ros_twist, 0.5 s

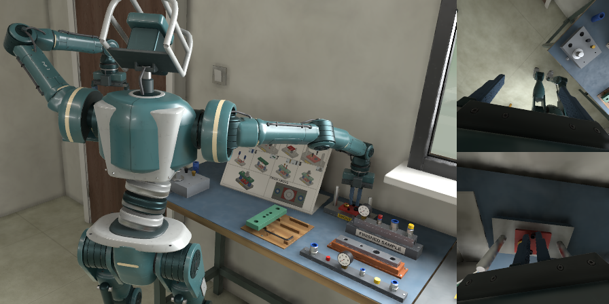R 417 -670 854, -1 0 -100, -17 -99 0, 13. L 365 269 1161, 0 0 -100, 0 -100 0, 110. Base. Camera -1137 -439 1597, 92 16 -36, 18 -98 5

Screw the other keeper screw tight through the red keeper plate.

right_twist: {linear: {x: 0.000, y: 0.000, z: 0.003}, angular: {x: 0.01, y: -0.01, z: 2.18}}
right_gripper: {position: 0.013}
left_twist: {linear: {x: 0.000, y: 0.000, z: 0.000}, angular: {x: 0.00, y: 0.00, z: 0.00}}
left_gripper: {position: 0.110}
cmd_vel: {linear: {x: 0.000, y: 0.000}, angular: {z: 0.000}}
